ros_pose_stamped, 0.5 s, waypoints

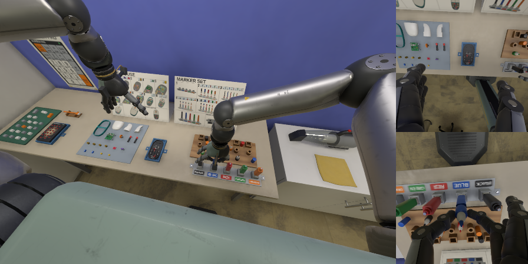R 397 -10 126, 0 -1 -100, -4 100 -1, 18, tips 0 -20 145, 23 84 142, 0 16 147, -23 84 142. L 447 378 329, 0 0 -100, 0 -100 0, 126, tips 0 76 145, 23 -74 147, 0 -74 147, -23 -74 147. Base. Camera 126 17 710, 57 12 -81, 21 -98 0
right_pose: {position: {x: 0.3970, y: -0.0097, z: 0.1262}, orientation: {x: -0.021, y: 1.000, z: -0.003, w: 0.001}}
right_gripper: {position: 0.0179}
right_thumb: {thumb_x: 0.0000, thumb_y: -0.0197, thumb_z: 0.1448}
right_index: {index_x: 0.0230, index_y: 0.0845, index_z: 0.1423}
right_middle: {middle_x: 0.0000, middle_y: 0.0159, middle_z: 0.1468}
right_ring: {ring_x: -0.0230, ring_y: 0.0842, ring_z: 0.1418}
left_pose: {position: {x: 0.4468, y: 0.3781, z: 0.3291}, orientation: {x: -1.000, y: 0.000, z: -0.001, w: 0.002}}
left_gripper: {position: 0.1261}
left_thumb: {thumb_x: 0.0000, thumb_y: 0.0757, thumb_z: 0.1449}
left_index: {index_x: 0.0230, index_y: -0.0740, index_z: 0.1466}
left_middle: {middle_x: 0.0000, middle_y: -0.0740, middle_z: 0.1466}
left_ring: {ring_x: -0.0230, ring_y: -0.0740, ring_z: 0.1466}
base: {forward: 0.0000, left: 0.0000, turn_left: 0.000}

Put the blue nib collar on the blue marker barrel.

right_pose: {position: {x: 0.3979, y: -0.0094, z: 0.1232}, orientation: {x: -0.019, y: 1.000, z: -0.001, w: 0.002}}
right_gripper: {position: 0.0026}
right_thumb: {thumb_x: 0.0000, thumb_y: -0.0126, thumb_z: 0.1428}
right_index: {index_x: 0.0230, index_y: 0.0843, index_z: 0.1424}
right_middle: {middle_x: 0.0000, middle_y: 0.0057, middle_z: 0.1436}
right_ring: {ring_x: -0.0230, ring_y: 0.0822, ring_z: 0.1428}
left_pose: {position: {x: 0.4465, y: 0.3776, z: 0.3295}, orientation: {x: -1.000, y: 0.000, z: 0.002, w: 0.000}}
base: {forward: 0.0001, left: 0.0003, turn_left: 0.000}
